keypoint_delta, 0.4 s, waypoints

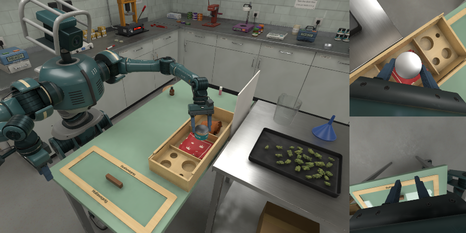R -450 592 466, 0 100 0, -82 0 57, 36. L 127 620 744, 6 90 -43, -99 0 -14, 63. Base. Camera 763, 0 59 81, 100 0 0

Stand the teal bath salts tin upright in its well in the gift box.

R500500500 L456513400489500515471500483 B500500500
